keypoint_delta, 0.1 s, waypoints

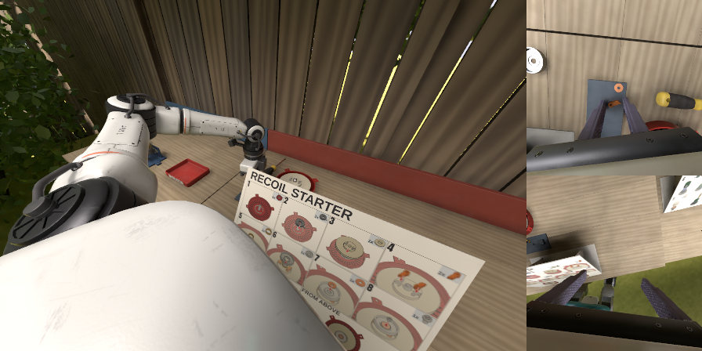R 363 155 7, 0 100 0, 59 0 -81, 128. L -38 496 511, -2 100 0, 33 1 95, 41. Base. Head 54 39. Camera 519, 0 63 77, 100 0 0

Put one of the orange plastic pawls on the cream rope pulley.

R499499500 L500500500495499486505500514 B500500500
